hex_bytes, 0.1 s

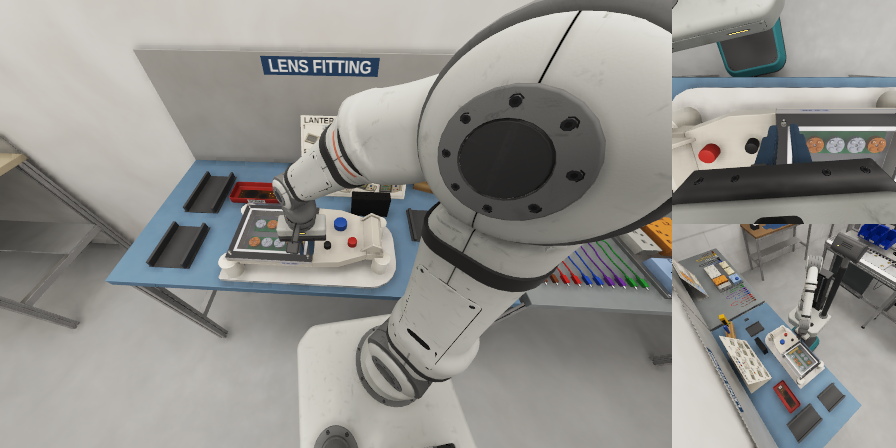R -80 517 330, -1 100 1, -100 -1 -3, 16. Base. Head -8 51. Camera 641, 0 78 63, 100 0 0

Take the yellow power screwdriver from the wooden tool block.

800800800800800800DAC800800800800800
